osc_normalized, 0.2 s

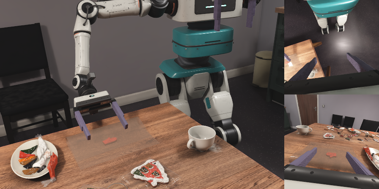R 449 -583 786, 92 16 -36, 17 -99 0, 125. L 369 -56 1074, 0 0 -100, 0 100 0, 128. Camera 1328 -725 1298, -87 27 -40, 31 95 -4

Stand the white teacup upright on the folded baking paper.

[0.061, 0.012, -0.019, 0.000, 0.000, -0.007, -0.95, 0.000, 0.000, 0.000, 0.000, 0.000, 0.000, -1.00]
